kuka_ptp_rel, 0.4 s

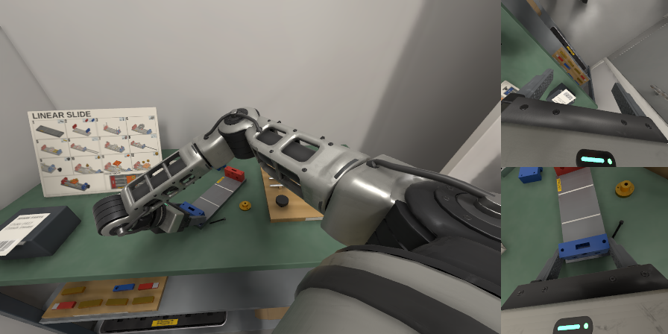R joints 90 12 -113 89 -111 105 152, 467 -150 37, 20 -66 -72, -96 -29 0, 80. L joints -36 133 53 96 125 -94 39, 420 262 301, 0 0 -100, 0 100 0, 110. Torso joints 438. Base. Head -43 36. Camera 104 -60 447, 59 -55 -59, -68 -73 0

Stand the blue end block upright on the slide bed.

R: PTP_REL {A1 0.12, A2 -0.06, A3 -0.05, A4 0.00, A5 -0.02, A6 0.17, A7 0.07}
R: GRIP(94.8)
